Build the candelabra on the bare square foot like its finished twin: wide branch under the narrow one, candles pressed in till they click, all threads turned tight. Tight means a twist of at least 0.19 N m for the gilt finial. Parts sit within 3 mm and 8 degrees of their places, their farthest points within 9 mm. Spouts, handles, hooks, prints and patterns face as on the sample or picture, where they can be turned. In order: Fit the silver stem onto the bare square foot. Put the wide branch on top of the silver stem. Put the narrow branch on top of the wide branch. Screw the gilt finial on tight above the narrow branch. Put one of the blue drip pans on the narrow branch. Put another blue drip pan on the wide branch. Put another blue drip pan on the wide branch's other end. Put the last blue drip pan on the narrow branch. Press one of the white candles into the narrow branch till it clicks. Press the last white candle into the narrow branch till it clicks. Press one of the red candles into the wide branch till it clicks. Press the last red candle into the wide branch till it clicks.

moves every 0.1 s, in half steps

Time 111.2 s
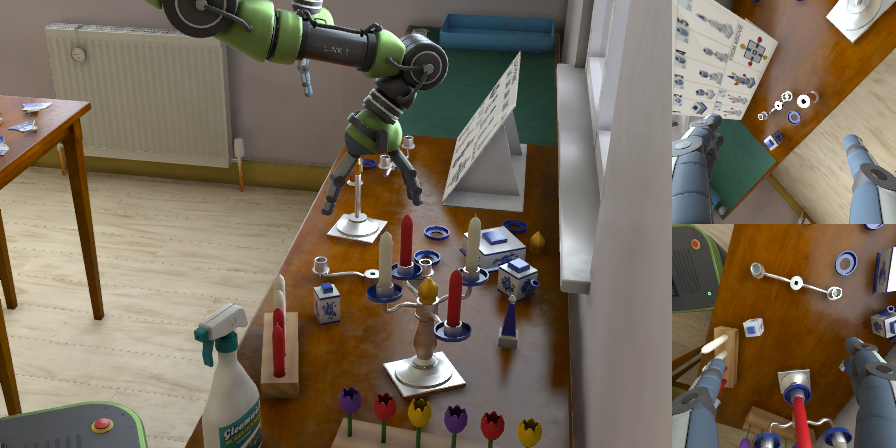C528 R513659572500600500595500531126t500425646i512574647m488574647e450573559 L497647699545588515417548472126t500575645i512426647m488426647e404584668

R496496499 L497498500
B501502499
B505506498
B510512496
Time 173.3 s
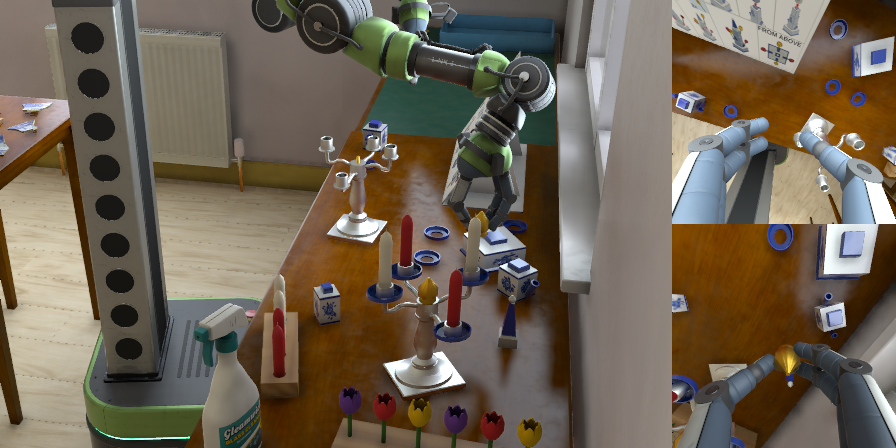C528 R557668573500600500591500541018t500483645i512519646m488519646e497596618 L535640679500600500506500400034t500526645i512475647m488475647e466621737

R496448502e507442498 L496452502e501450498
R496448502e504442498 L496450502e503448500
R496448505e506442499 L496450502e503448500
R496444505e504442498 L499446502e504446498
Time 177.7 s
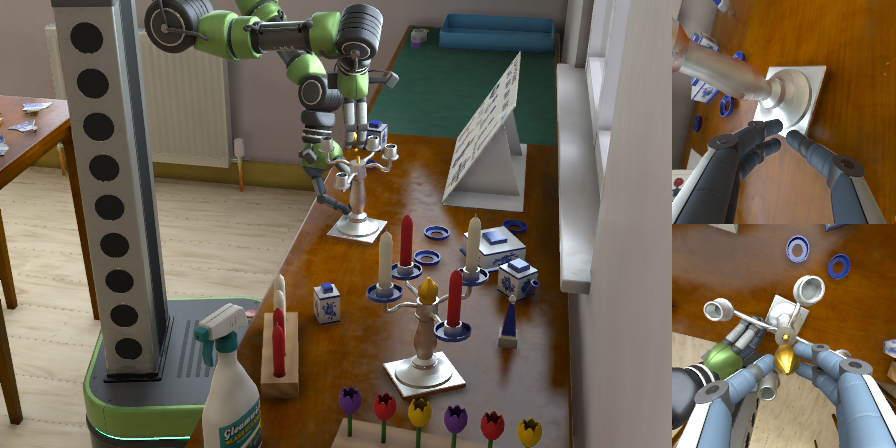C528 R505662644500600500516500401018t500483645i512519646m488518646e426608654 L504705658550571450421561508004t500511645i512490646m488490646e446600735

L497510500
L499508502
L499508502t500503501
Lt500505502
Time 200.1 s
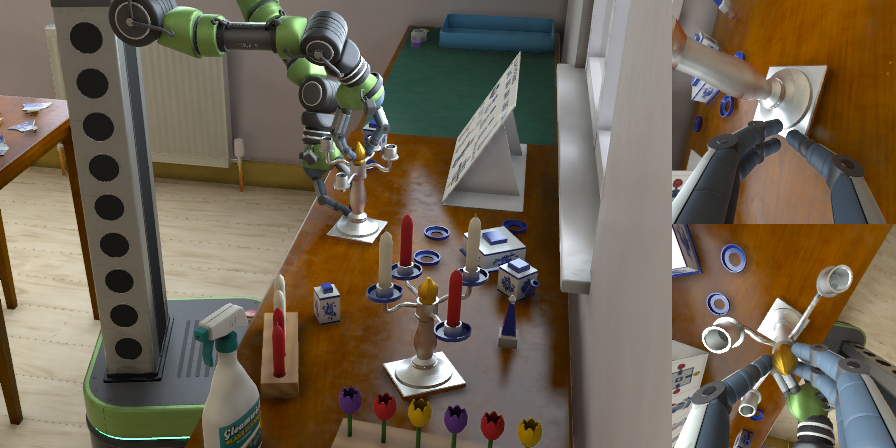C528 R508668644499600501403499476018t500481644i512517646m488517646e408606657 L504705658550570449422562508004t500511646i512490646m488490646e446599734

R499498502500468497500t500499500i500501500m500501500
R499500502498410499500t500498500i500502500m500502500
R500500503498382499500t500498500i500503500m500503500
R502500501500370500500
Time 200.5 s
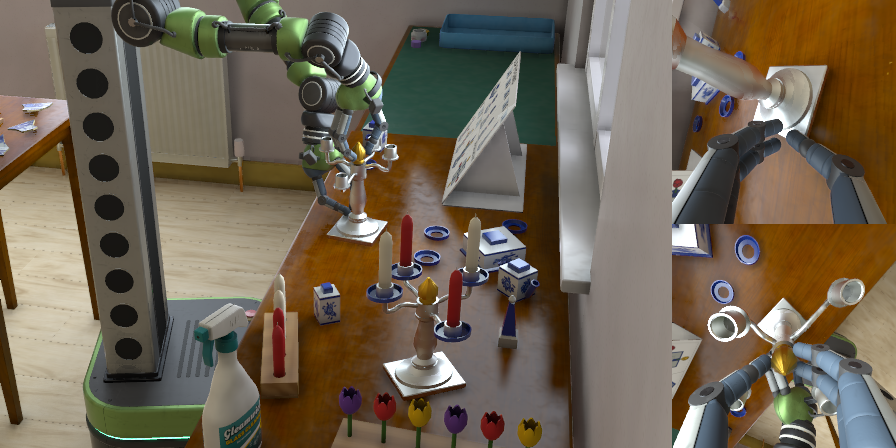C528 R508668644499600500418499443023t500478645i512519646m488518646e411607658 L504705658550570449422562508004t500511646i512490646m488490646e446599734

R502498501500366500500t500499500
R500498500503364500500t500501500i500499500m500499500
R500498500502366501500t500505499i500495499m500496499
R500498500502416501500t500499500i500501500m500501500
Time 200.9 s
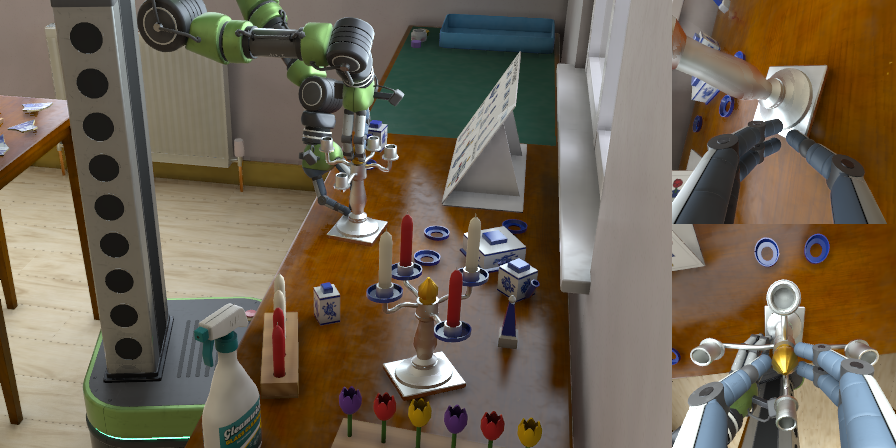C528 R508668644500600500487500401022t500479644i512519646m488519646e424608654 L504705658550570449422562508004t500511646i512490646m488490646e446599734

R500498500502504501500t500502500i500497500m500498500
R500500500500582500500t500506498i500495498m500496499
R499500502500622500500t500509497i500492498m500493498
R499498502500632500500i500494498
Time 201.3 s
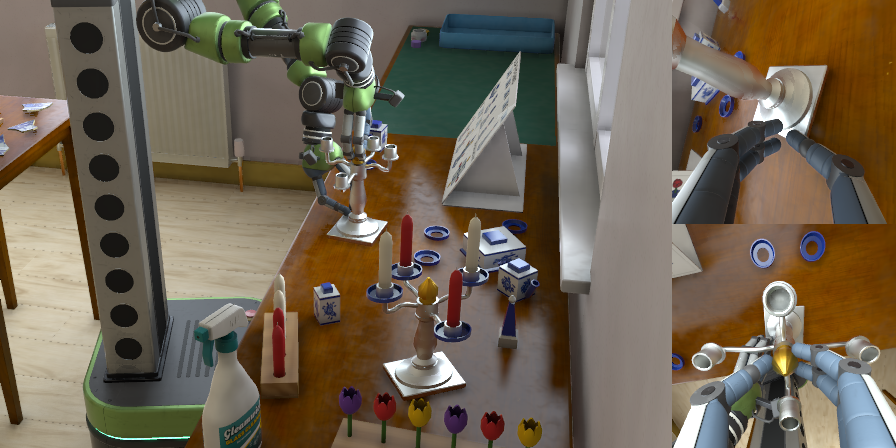C528 R509668644499600500462500408019t500481644i512517646m488518646e421608655 L504705658550570449422562508004t500511646i512490646m488490646e446599734

R499498502500634500500t500508498m500493498
R500498500500630500500
R499498502498624499500i500494498
R499498502500598497500t500505499i500496499m500495499
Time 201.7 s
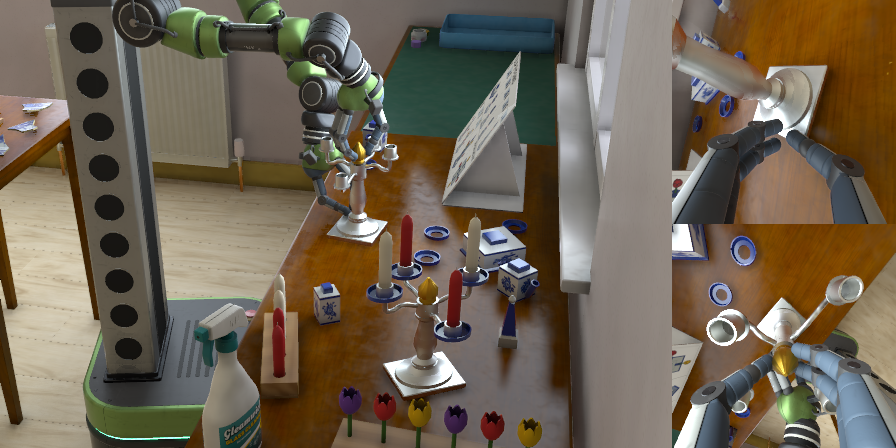C528 R509668644498600501407499464019t500481644i512516646m488517646e410606658 L504705658550570449422562508004t500511646i512490646m488490646e446599734

R499498502500528497500t500502500i500499500m500499500
R499498502500456497500t500499500i500501500m500501500
R499500502498402499500t500498500i500502500m500502500
R500500503498378499500
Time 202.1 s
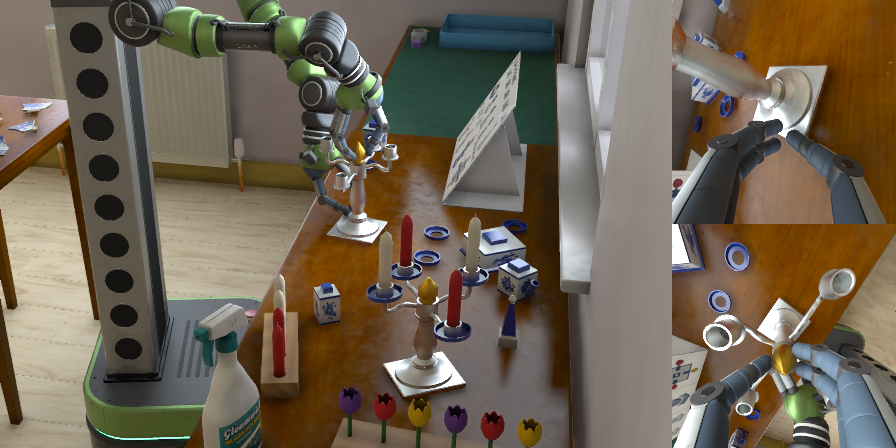C528 R508668644499600500410499456022t500479645i512518646m488518646e410606658 L504705658550570449422562508004t500511646i512490646m488490646e446599734

R500500503500368500500
R502498501501366498500t500498501i500500501m500500501
R500498500503366500500t500502500i500498500m500499500
R500498500502368501500t500506499i500495499m500496499 Lt500517504
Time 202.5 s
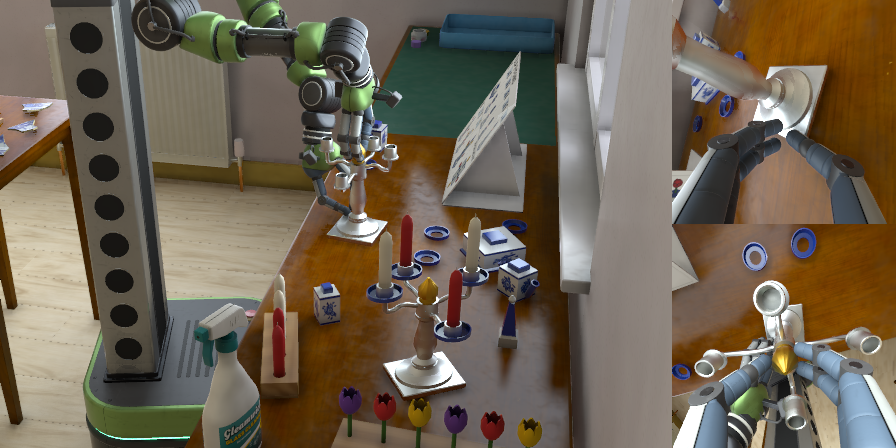C528 R508668644500600500461500408025t500478645i512519647m488520646e422608655 L504705658550570449422562508004t500511646i512490646m488490646e446599734

R500498500502400501500t500511496i500492497m500492497
R502498501502444501500t500509497m500493498
Rt500508497i500491497m500492498
Ri500492498
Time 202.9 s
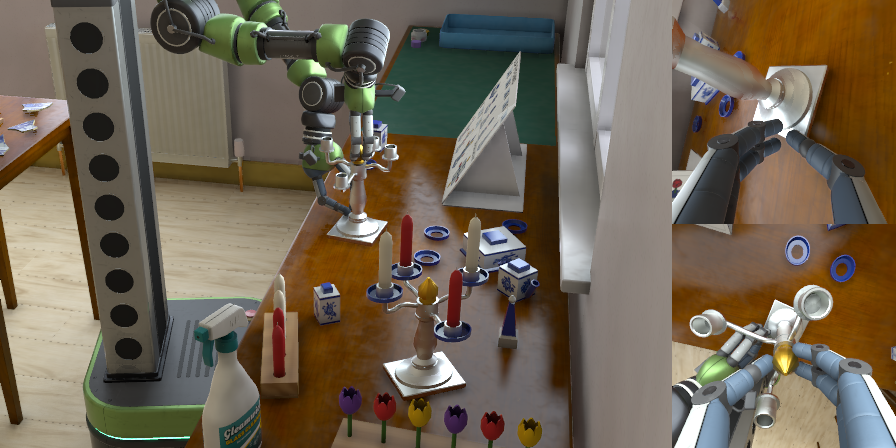C528 R508668644500600501515501401019t500482644i512518646m488518646e429608653 L504705658550570449422561508004t500511645i512490646m488490646e446599734

R500498500497500500500
hold
hold
R500498500500546500500 Lt500518505
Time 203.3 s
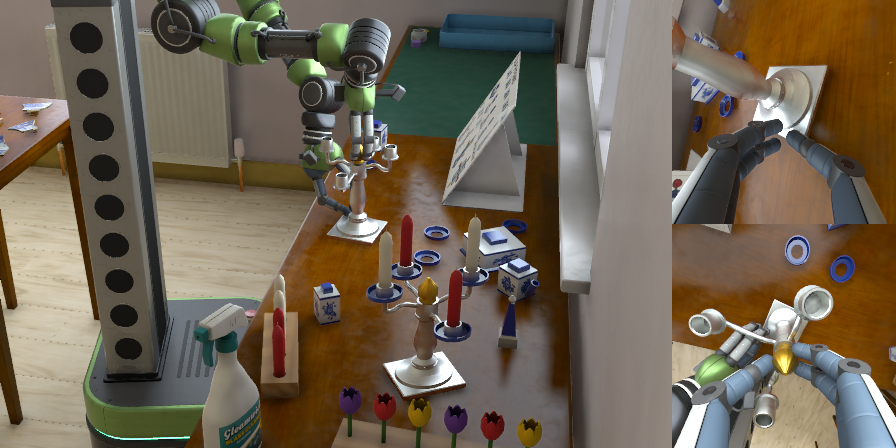C528 R508668644499600500515500401018t500481644i512517646m488517646e429608653 L504705658550570449422562508004t500511645i512490646m488490646e446599734

R500498500500592500500
R500498500500622500500
R502498501498630499500
R500498500498632499500
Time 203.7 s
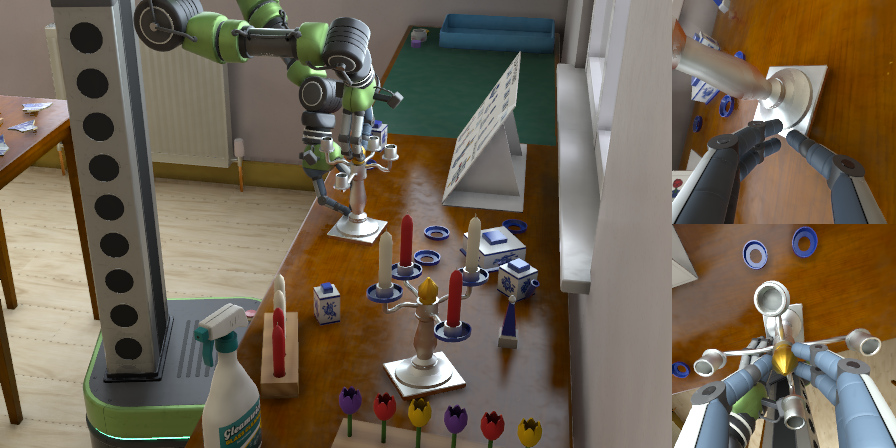C528 R508668644499600500462499407018t500481644i512517646m488517646e419608656 L504705658550570449422562508004t500511645i512490646m488490646e446599734

R500498500500630497500
R500498500500626497500
R500498500500618497500t500508498i500494498m500494498
R500498500500560497500t500504499i500497499m500497499 Lt500517505
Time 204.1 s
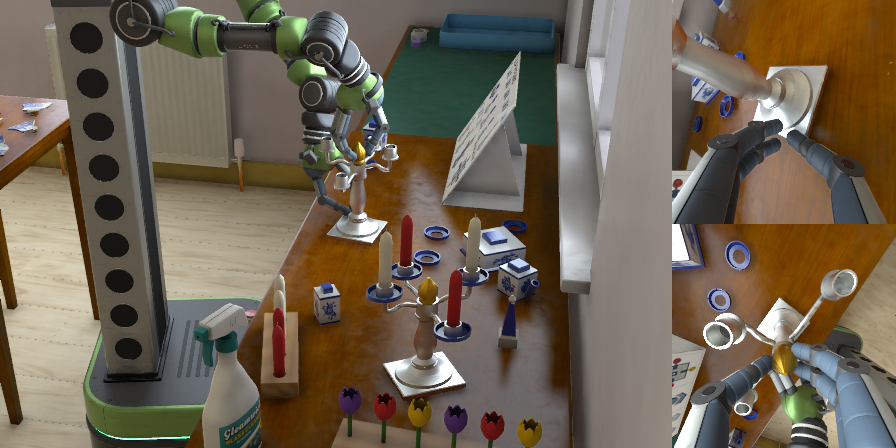C528 R508668644499600500404499471018t500481644i512516646m488517646e408606657 L504705658550570449422562508004t500511645i512490646m488490646e446599734

R499498502500482497500t500499500i500501500m500501500
R499498502500418500500t500498500i500502500m500502500
R500498503500386500500t500497500i500503500m500503500
R500500503501372498500
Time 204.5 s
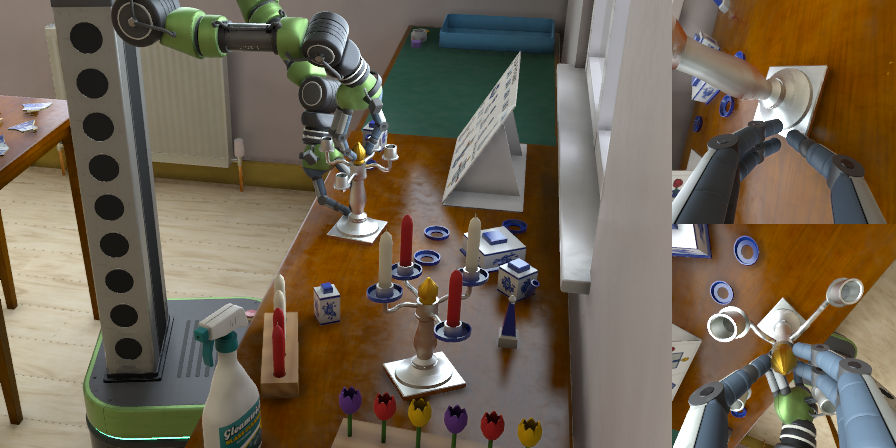C528 R508668644499600500417499444023t500478645i512518646m488518646e411607658 L504705658550570449422562508004t500511646i512490646m488490646e446599734

R500500503501366498500
R499500502502366501500t500501500
R500498500502366501500t500503500i500497500m500497500
R500498500502400501500t500500501i500499500m500499500
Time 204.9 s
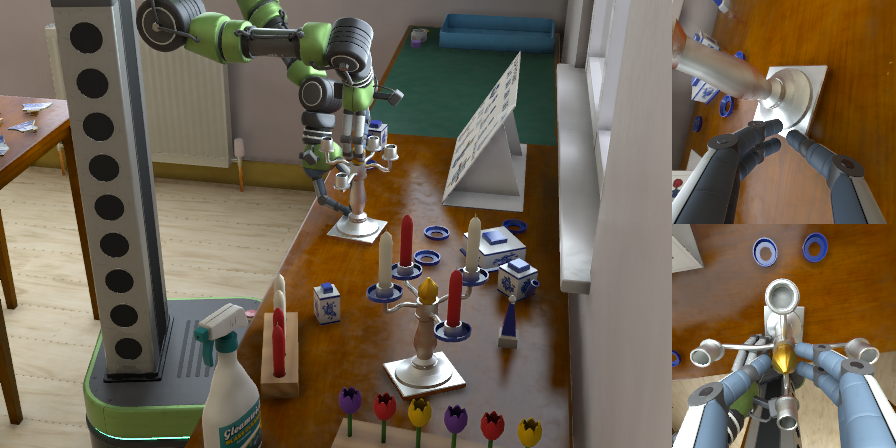C528 R508668644500600499485499401024t500478645i512520646m488519646e424608654 L504705658550570449422562508004t500511646i512490646m488490646e446599734

R500498500502486501500t500500501
R499500502500568503500t500504499i500496499m500497499
R499500502499616502500t500509497i500493498m500494498
R499498502500630500500t500511496i500492497m500492497
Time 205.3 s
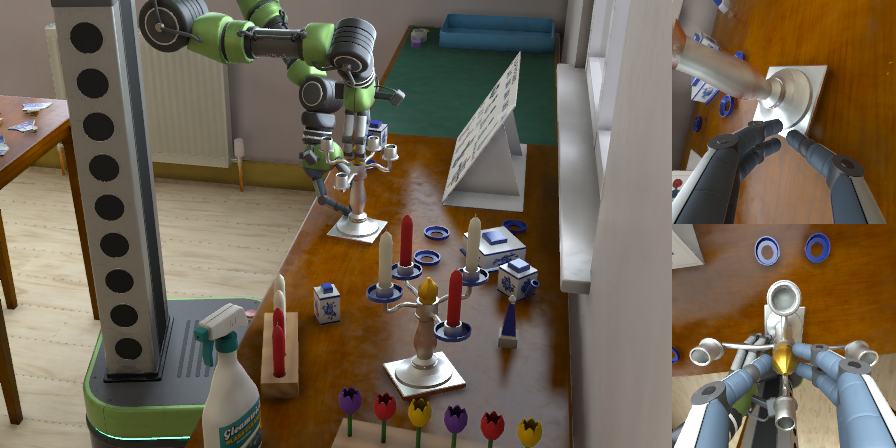C528 R508668644499600500468499405020t500480645i512517646m488518646e422608655 L504705658550570449422562508004t500511646i512490646m488490646e446599734

R499498502501634498500t500509497i500493498m500492498
R499498502500632497500i500493498
R499498502500626497500
R499498502498610499500t500507498i500495499m500494499
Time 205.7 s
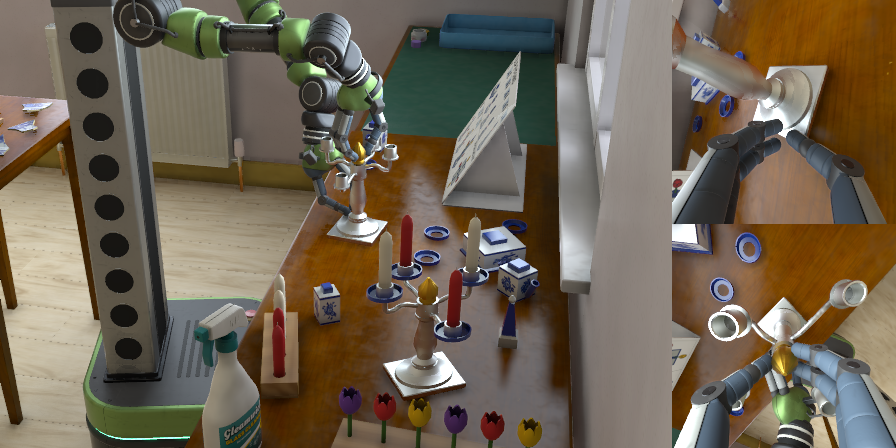C528 R508668644499600501409499458018t500481645i512516646m488517646e410606658 L504705658550570449422562508004t500511646i512490646m488490646e446599734

R499498502500544497500t500503499i500498499m500498499
R499498502500468497500t500499500i500501500m500501500
R499498502498410499500t500498500i500502500m500502500
R500498503500382500500t500498500i500503500m500503500
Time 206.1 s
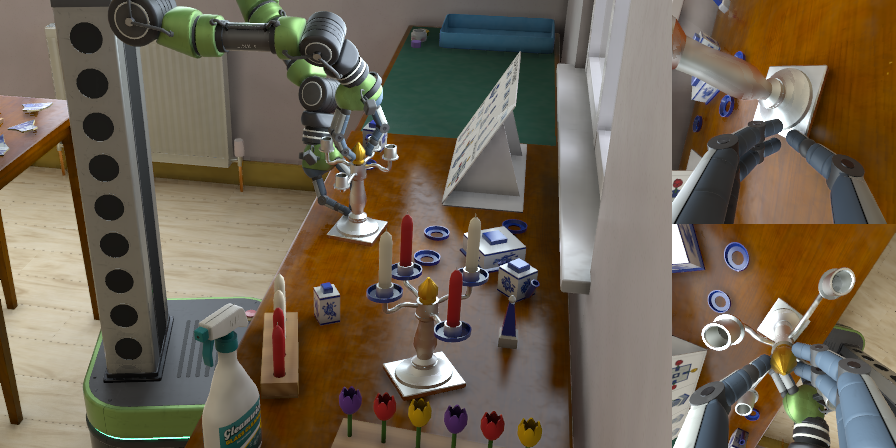C528 R508668644499600500410499457022t500478645i512517646m488517646e409606658 L504705658550570449422562508004t500511646i512490646m488490646e446599734

R500498503501370498500
R502498501501366498500
R502498501501366498500t500502500i500498500m500499500
R500500500500366500500t500506499i500495499m500495499
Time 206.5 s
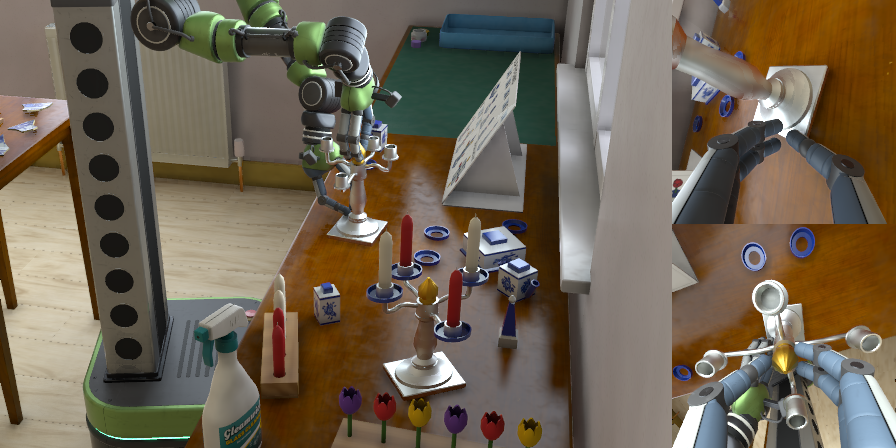C528 R508668644500600499469500405025t500478645i512520646m488520646e421608655 L504705658550570449422562508004t500511646i512490646m488490646e446599734

R500498500502416501500t500509497i500492498m500492498
R500498500502504501500t500508497i500492498m500493498
R500498500500582503500t500508497i500491497m500492498
R500498500499622502500i500492498
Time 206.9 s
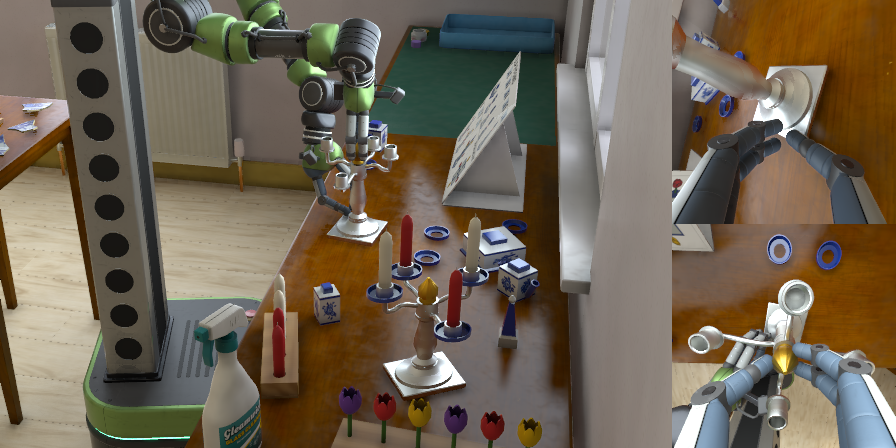C528 R508668644500600500493500400019t500481644i512517646m488517646e424608654 L504705658550570449421561508004t500511646i512490646m488490646e446599734

R500498500500634500500
R500498500498634499500
R500498500498630499500
R500498500498622499500
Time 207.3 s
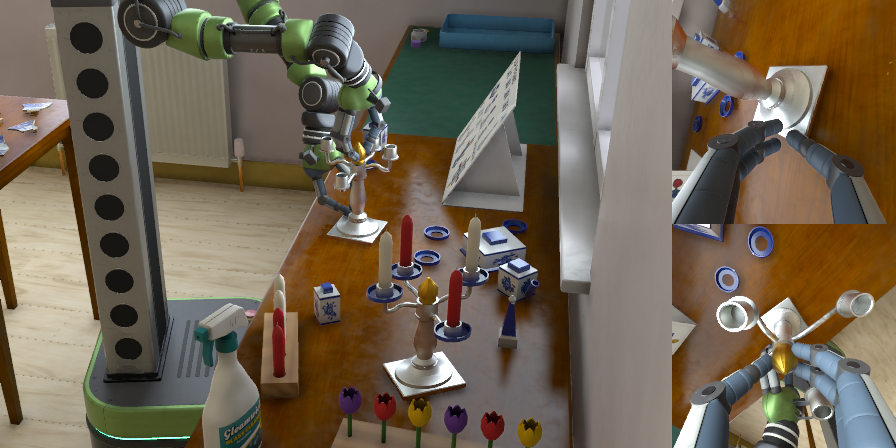C528 R508668644498600500423499437018t500481644i512517646m488516646e412607658 L504705658550570449422562508004t500511646i512490646m488490646e446599734

R500498500500600497500t500506499i500495499m500496499
R500498500500528497500t500502500i500499500m500499500
R500498500500456497500t500499500i500501500m500501500
R499500502498402499500t500498500i500502500m500502500
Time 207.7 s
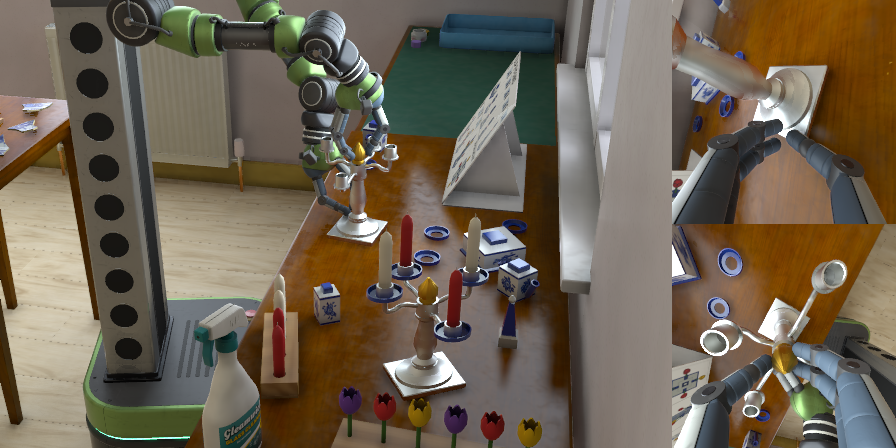C528 R508668644499600501405499469020t500480645i512518647m488517646e408606658 L504705658550570449422562508004t500511646i512490646m488490646e446599734

R499500502498380499500t500498500i500503500m500503500
R502500501501370498500
R502498501501366498500t500499501i500499500m500500501
R502498501501364498500t500503499i500496499m500497499
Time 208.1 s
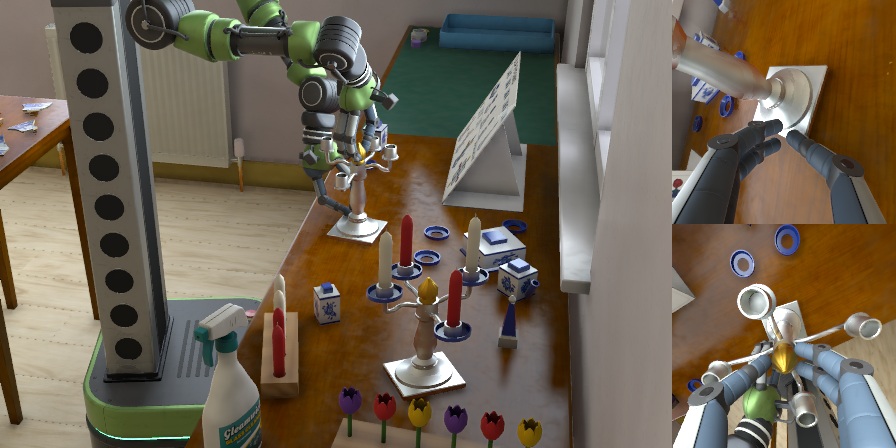C528 R508668644500600500453500412025t500478645i512520647m488519647e419607656 L504705658550570449422562508004t500511646i512490646m488490646e446599734

R500498500500368500500t500500501i500499500m500499500
R500498500502432501500t500501500i500498500m500499500
R502498501500522503500t500504499i500495499m500496499
R500500500500594503500t500509497i500492498m500493498
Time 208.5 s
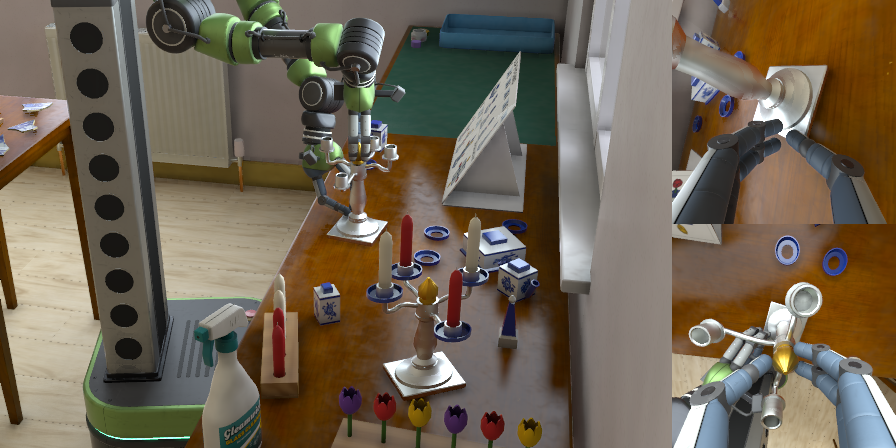C528 R508668644500600500497500400022t500479645i512519647m488518647e426608654 L504705658550570449422561508004t500511646i512490646m488490646e446599734

R499500502500626500500t500509497i500492497m500492497
R499498502500634500500
R499498502498634499500t500507498i500494498
R499498502498628499500t500508498i500493498m500492498
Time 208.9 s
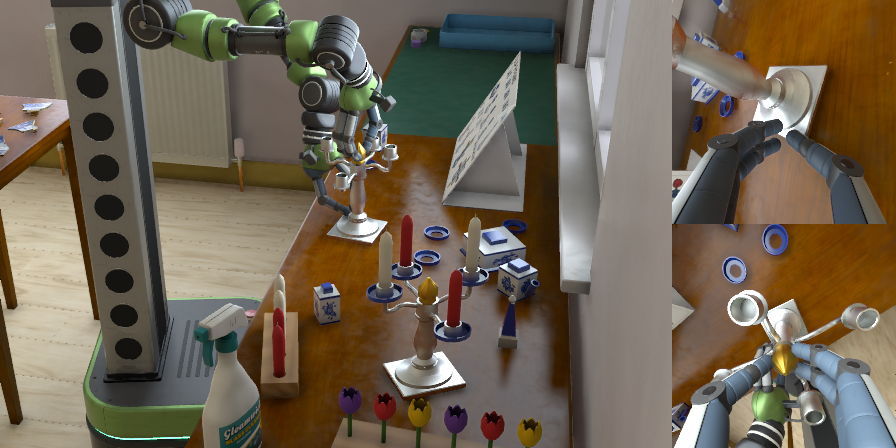C528 R508668644498600500426499432019t500481645i512517646m488517646e414607657 L504705658550570449422562508004t500511646i512490646m488490646e446599734

R499498502500622497500t500508497
R499498502500586497500t500505499i500496499m500495499
R499498502500512497500t500501500i500499500m500500499
R499498502498440499500t500499500i500501500m500502500
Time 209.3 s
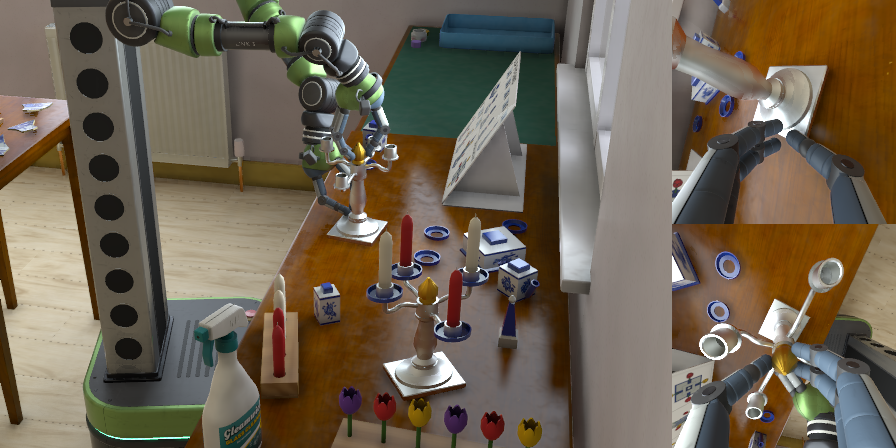C528 R508668644499600501403500478020t500480645i512517647m488517646e408606657 L504705658550570449422562508004t500511646i512490646m488490646e446599734

R499500502498394499500t500498500i500503500m500503500
R500500503500376500500t500498500i500503500m500503500
R500500503501370498500
R502498501501368498500i500499500m500500501
